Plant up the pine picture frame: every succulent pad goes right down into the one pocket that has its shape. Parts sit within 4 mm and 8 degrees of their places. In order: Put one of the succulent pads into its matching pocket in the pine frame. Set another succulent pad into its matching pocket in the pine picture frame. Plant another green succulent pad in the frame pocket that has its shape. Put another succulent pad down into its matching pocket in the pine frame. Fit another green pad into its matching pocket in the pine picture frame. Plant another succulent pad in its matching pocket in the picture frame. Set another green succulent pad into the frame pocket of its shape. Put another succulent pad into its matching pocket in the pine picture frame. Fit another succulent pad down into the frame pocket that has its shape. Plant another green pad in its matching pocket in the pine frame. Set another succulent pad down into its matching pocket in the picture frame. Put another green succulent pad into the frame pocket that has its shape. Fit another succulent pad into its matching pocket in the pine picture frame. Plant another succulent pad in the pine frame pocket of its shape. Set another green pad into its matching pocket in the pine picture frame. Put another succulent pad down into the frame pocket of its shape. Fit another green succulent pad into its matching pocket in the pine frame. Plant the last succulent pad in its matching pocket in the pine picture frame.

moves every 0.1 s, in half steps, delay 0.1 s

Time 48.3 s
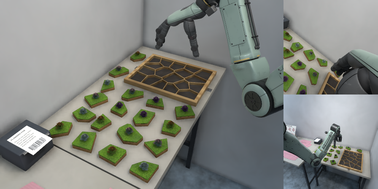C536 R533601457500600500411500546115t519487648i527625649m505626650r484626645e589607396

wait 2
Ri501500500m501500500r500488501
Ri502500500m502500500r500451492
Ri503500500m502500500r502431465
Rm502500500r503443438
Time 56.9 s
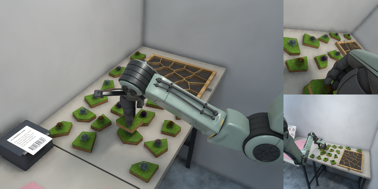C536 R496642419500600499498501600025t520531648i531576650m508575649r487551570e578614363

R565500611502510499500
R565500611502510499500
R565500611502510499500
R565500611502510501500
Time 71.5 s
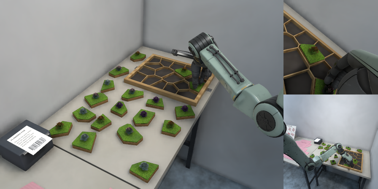C536 R563656486500600500546500589029t520531649i531579650m508579650r487550569e594614383

Rt500495500i500505500m500505500
Rt500493500i500506500m500509500r500499505
Rt500493500r500499507
Rt500495500m500505500r500499507
R500496500t500501500r500499505
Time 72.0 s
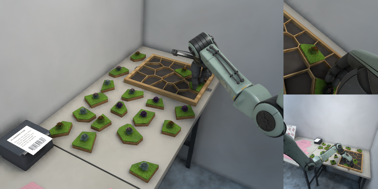C536 R563656486500600500546500589043t519524648i531585650m508586650r487549575e594614383

R500486500t500503500
R500472500m500499500r500500502
R501460498m500498500
R496458493500496500500
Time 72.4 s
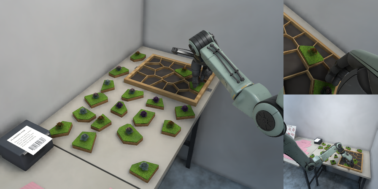C536 R563652486500600500546500589041t520526648i531585650m508587650r487548579e594613384

R491466483500488500500
R483478466500474500500
R471492443500456500500
R458500423500440500500
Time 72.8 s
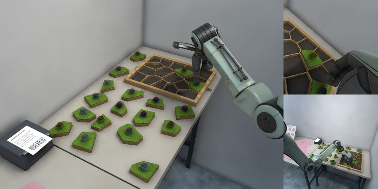C536 R560645480500600500532500595040t520526648i531585650m508586650r487548579e597616378

R450500406500430500500
R448500399498424499500
R445500396498420501500
R445500396498420501500
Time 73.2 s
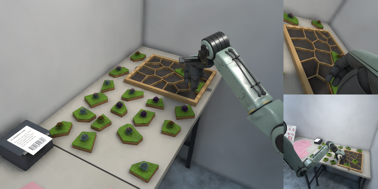C536 R548645457501600500471500596040t520526648i531585650m508586650r487548579e605619362

R445502396499420502500
R445504396498422501500
R448506401498424501500
R453508413498432501500
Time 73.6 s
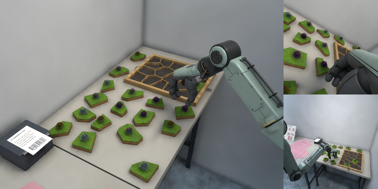C536 R536646434501600501422500563040t520526648i531585650m508586650r487548579e610620355

R464514431498446501500
R474516453497462503500
R485512473496480501500
R493508488498492501500
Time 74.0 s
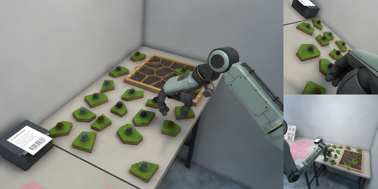C536 R530648423500600501407500538040t520526648i531585650m508586650r487548579e611620353

hold
hold
R500500500498500499500
hold
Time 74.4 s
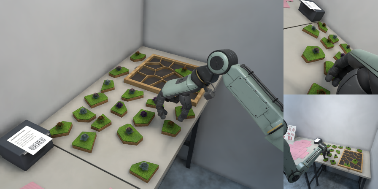C536 R530649422500600500407500536040t519526648i531585650m508586650r487548579e611620353

R499500502
R499504502
R500512500
R500524500
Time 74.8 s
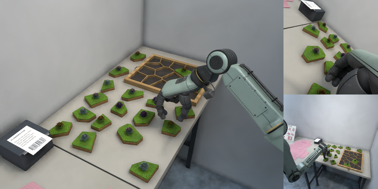C536 R530650423500600500407500536040t519526648i531585650m508586650r487548579e611620353

R500534500
R500534500
R500526500
R500516500
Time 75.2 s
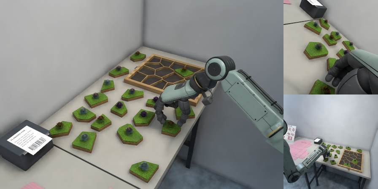C536 R530656423500600500407500536040t519526648i531585650m508586650r487548579e612620352

R501508498
hold
hold
Rt500501500i500499500m500499500
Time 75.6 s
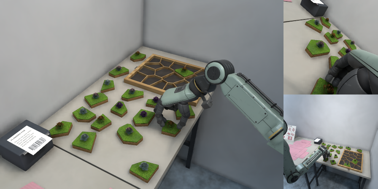C536 R530658423500600500407500536040t520527648i531585650m508586650r487548579e612620351

Rt500504500i500495500m500495500
Rt500504500m500495500
Rt500504500i500495500m500495500
Rt500504500i500495500m500495500
Ri500495500m500495500
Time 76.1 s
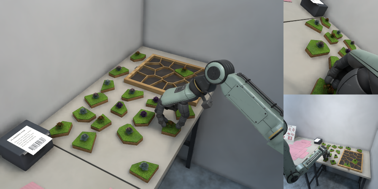C536 R530658423500600500407500536027t520532649i531578650m508579650r487548579e612620351

Rt499500500i500495500m500495500
Rt500501500i499499500m500499500
Rt501506499i499498499m500499499r500500498
Rt501508498r500500496
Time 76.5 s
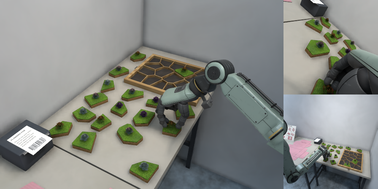C536 R530658423500600500407500536027t519531649i531577650m508577650r487548579e612620352

Rt501509498i500496499m500497499
R500492500t501507499r500500496
R500482500m500496499r500500497
R499468502r500500497
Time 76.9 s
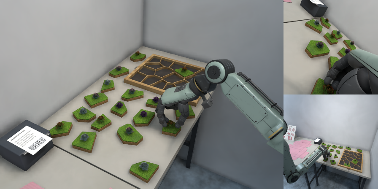C536 R530656423500600500407500536025t520533649i531577650m508577650r487548574e612620352

R501456502i499496499r500501497
R504452514500504500500
R507452527500510500500
R513462554500520500500m500497499r500501498
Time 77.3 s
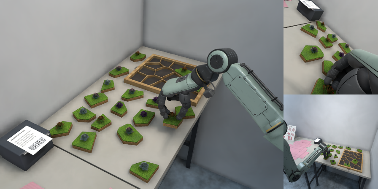C536 R531646426500600500408500539025t520533649i531577650m508577650r487549571e610620355

R521474579500528500500
R527488600500534500500
R531496613501538498500
R534500618501540498500
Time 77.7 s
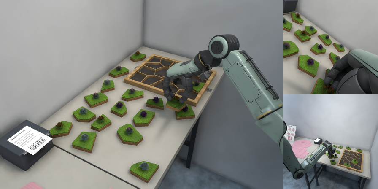C536 R536642447500600499420500561025t520533649i531577650m508577650r487550569e604619365

R533500620501542498500
R533500620502542499500
R532500618502540499500
R529500608502538501500
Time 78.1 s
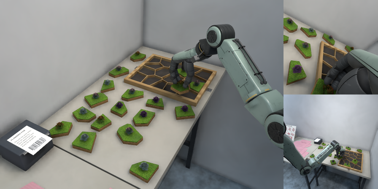C536 R545642476500600499446501584025t520533649i531577650m508577650r487550569e599616379

R525500593502532499500
R518506566502524499500
R511514541504516499500
R505524520
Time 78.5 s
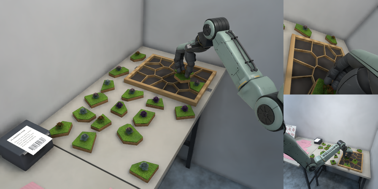C536 R548645489500600499460501592025t520533649i531577650m508577650r487550569e597612388

R500530506
R500528500500500500500
R501520498
R501512498
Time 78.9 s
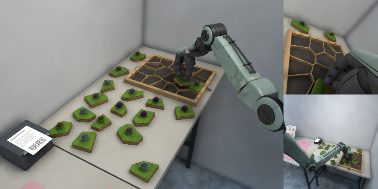C536 R548650490500600499460501592025t520533649i531577650m508577650r487550569e597613387

hold
R498500499
hold
hold
R500502500500506500500
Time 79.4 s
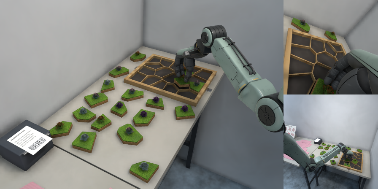C536 R548650490500600500460500592025t520533649i531577650m508577650r487550569e597613387

R502504501500510500500
R500506500500508500500
R500508500
R500512500
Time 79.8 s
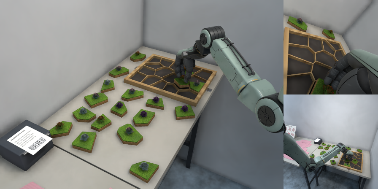C536 R548652490500600500466500594025t520533649i531577650m508577650r487550569e597613386

R500512500
R500510500
R500510500
R500510500
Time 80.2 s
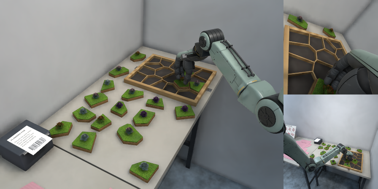C536 R548654490500600500466500594025t520533649i531577650m508577650r487550569e597613386

R500510500
R500508500
R500504500
hold
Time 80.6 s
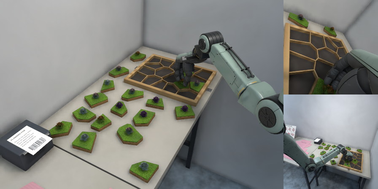C536 R548656490500600500465500594025t520533649i531577650m508577650r487550569e597613386

hold
Rt501504499i500498499m500498499
Rt500501500i500499500m500499500
Rt500499500i500501500m500501500
R500502500
Rt500499500i500501500m500501500
Rt500499500i500502500m500502500
Rt500495500i500505500m500505500
Rt500492500i499509500m500508500r500499504
Rt500492500i499509500m500506500r500499507
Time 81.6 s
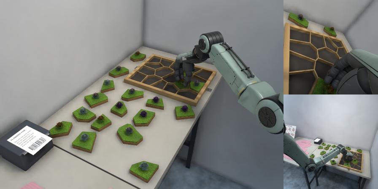C536 R548656490500600500466500594036t520527649i531583650m508583650r487550570e597613386

Rt500494500r500499507
R500496500t500501500i500499500r500499506
R500484500t500503500m500502500
R500470500t500504500m500501500
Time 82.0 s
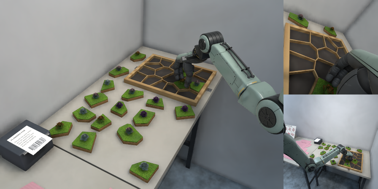C536 R548655490500600500466500594042t520524649i531586650m508586650r487548579e597613386

R500454500
R500448494500498500500r500500501
R497456482500494500500m500499500
R494472465500486500500
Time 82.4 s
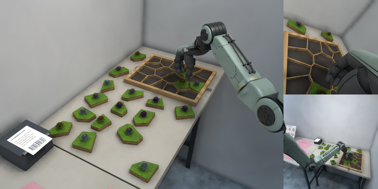C536 R548644487500600500462500593040t520527649i531586650m508586650r487548580e597613386

R491488439500478500500
R487498417500470500500
R486502398498464499500
R483500389498460499500
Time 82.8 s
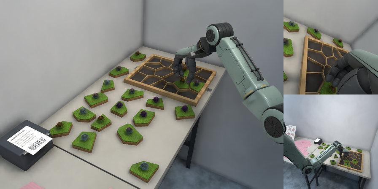C536 R545643471500600501444499583040t520527649i531586650m508585650r487548580e601617375

R482500384498458499500
R484502385498458499500
R482502384498458499500
R481502386498460501500
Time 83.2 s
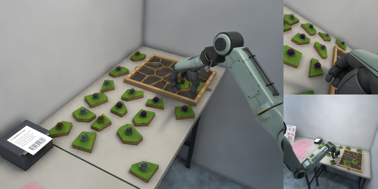C536 R542643445501600501421500562040t520527649i531586650m508585650r487548580e607619361

R482500391498462501500
R486500400498464501500
R488502421498470499500
R491502445498480499500
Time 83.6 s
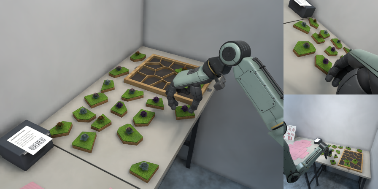C536 R538643424500600501408500539040t520527649i531586650m508585650r487548580e613620351

R494502469496488501500
R498502487
hold
R501500498500500500500
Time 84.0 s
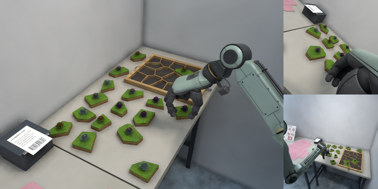C536 R538643419500600500406500534040t520527649i531586650m508585650r487548580e614620350

R500500500
hold
hold
R500502500
Re504486495
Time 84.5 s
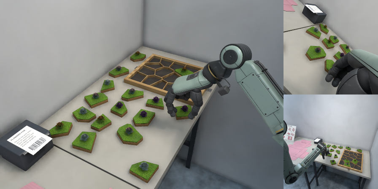C536 R538643419500600500406500534040t520527649i531586650m508585650r487548580e614620350

Re507474492
Re507470490
Re507468490
Re507464490
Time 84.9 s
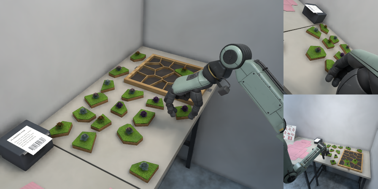C536 R538643419500600500406500534040t520527649i531586650m508585650r487548580e615614348

Re507460490
Re507458490
Re507460492
Re506462493
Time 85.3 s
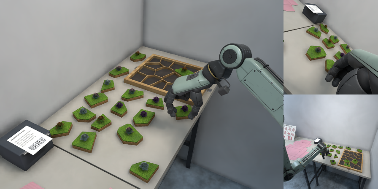C536 R538643419500600500406500534040t520527649i531586650m508585650r487548580e616605346

Re504466493
R500498500e504470495
Re503478497
hold
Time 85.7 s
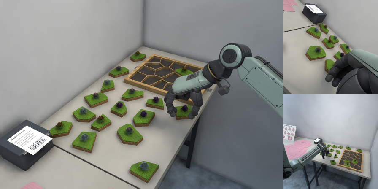C536 R538643419500600500406500534040t520527649i531586650m508585650r487548580e617598345

Re501492498
hold
hold
hold
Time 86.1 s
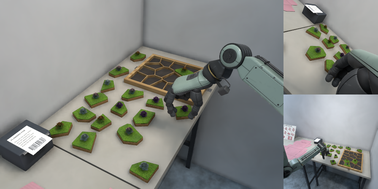C536 R538643419500600500406500534040t520527649i531586650m508585650r487548580e617597344

hold
B500500499
B500500495
B500500486
B500500476
B500500468
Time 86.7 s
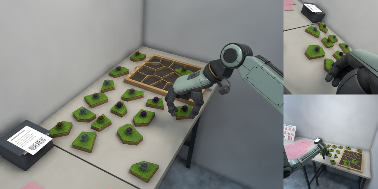C536 R540643422500600500407500537040t520527649i531586650m508585650r487548580e617597345

R501500502 B500500460
B500500453
B500500448
B500500443
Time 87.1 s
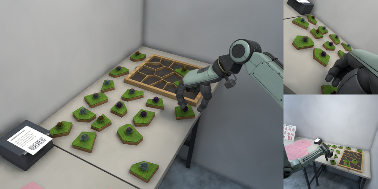C536 R551643433500600500412500548040t520527649i531586650m508585650r487548580e618597347

B500500439
B500500437
B500500436
B500500436
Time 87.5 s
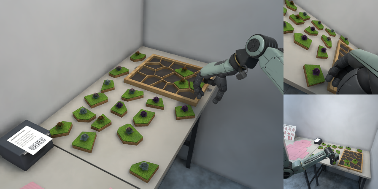C536 R569643446500600500423500564040t520527649i531586650m508585650r487548580e619597349

B500500438
B500500442
B500500446
B500500451
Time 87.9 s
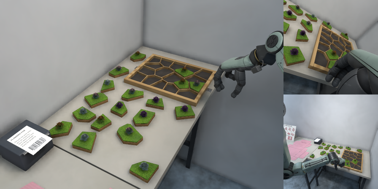C536 R592643457500600500438500579040t520527649i531586650m508585650r487548580e620597351

B500500458
B500500466
B500500474
B500500483
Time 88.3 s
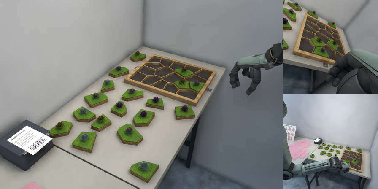C536 R604643460500600500446500584040t520527649i531586650m508585650r487548580e621597352

R498500499 B500500492
B504500498
B514500500
B526500501
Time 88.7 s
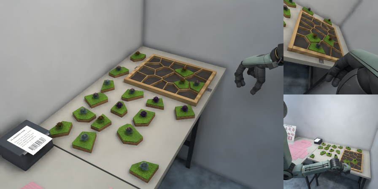C536 R606643461500600500448500586040t520527649i531586650m508585650r487548580e620597354

B537500501
B546500500
B552500500
B555500500
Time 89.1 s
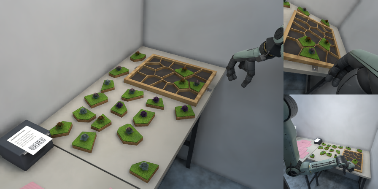C536 R599643478500600500448500586040t520527649i531586650m508585650r487548580e612597372

B553500500
B549500500
R501498498 B544500500
B535500500
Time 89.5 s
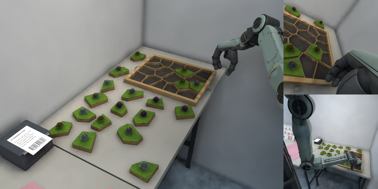C536 R589643499500600500448500586040t520527649i531586650m508585650r487548580e603597392

B524500500
B511500500
hold
hold
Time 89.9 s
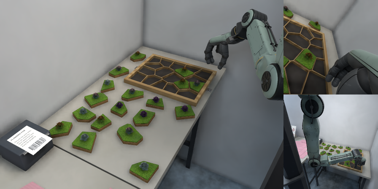C536 R586643507500600500448500586040t520527649i531586650m508585650r487548580e600597398

hold
hold
hold
hold
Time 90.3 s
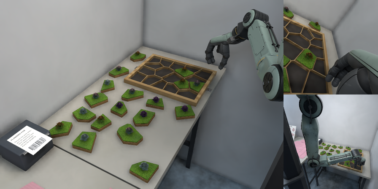C536 R586643506500600500448500586040t520527649i531586650m508585650r487548580e600597398

hold
R497500497500498500500
R487504494500496500500
R469508485500488500500
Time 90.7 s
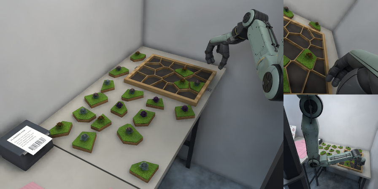C536 R585643506500600500447500585040t520527649i531586650m508585650r487548580e601597398

R450508473500478500500
R424506459500470500500
R405504447500462500500
R395502440499456502500
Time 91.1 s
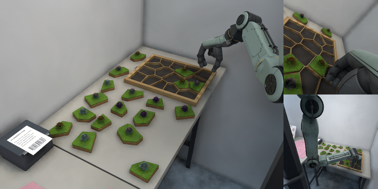C536 R569645497501600500430501571040t520527649i531586650m508585650r487548580e603597394

R389500436499454502500
R388500436499454502500
R390500434499454502500
R391498432499452504500
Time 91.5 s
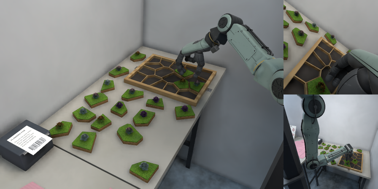C536 R547645485502600501411501546040t520527649i531586650m508585650r487548580e606597395

R391498432497452503500
R391500432497452503500
R391500431499452504500
R392498429499452502500
